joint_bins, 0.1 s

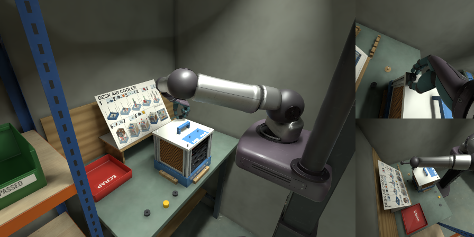R joints -39 78 -70 80 -145 -67 -92, 571 -93 252, 0 0 -100, -36 -93 0, 26, tips 15 26 125, 23 67 125, 6 68 125, -10 40 66, -21 39 60. Torso joints 921. Base. Camera -22 684 735, 55 -70 -46, -78 -62 1

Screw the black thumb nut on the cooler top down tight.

133 131 127 119 129 113 142 47 128 129 128 128 127 128 128 127 128 128 128 128 128 128 128 128 128 128 128
